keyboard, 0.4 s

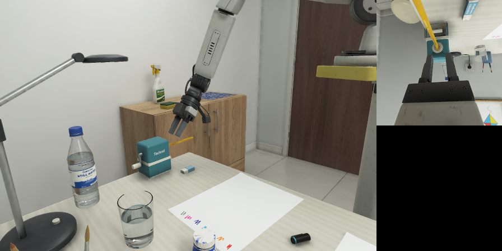R -52 235 769, -48 79 -38, 66 4 -75, 25. Camera 351, -1 27 96, 100 4 0

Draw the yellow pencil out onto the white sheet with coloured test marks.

> a2 f28 w7 k1 q1 l1
